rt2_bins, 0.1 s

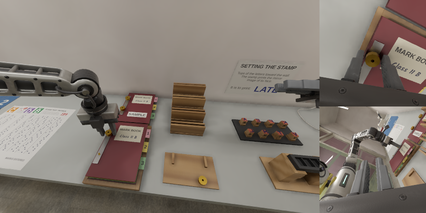R 390 -277 273, 3 100 0, 64 -2 -77, 13. L 384 218 55, 0 0 -100, 16 -99 0, 32. Base. Head 4 42. Camera 123 6 430, 74 5 -67, 7 -100 0

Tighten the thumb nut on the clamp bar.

0 128 128 128 128 128 128 224 128 127 128 128 128 171 181 128 128 128 128 128
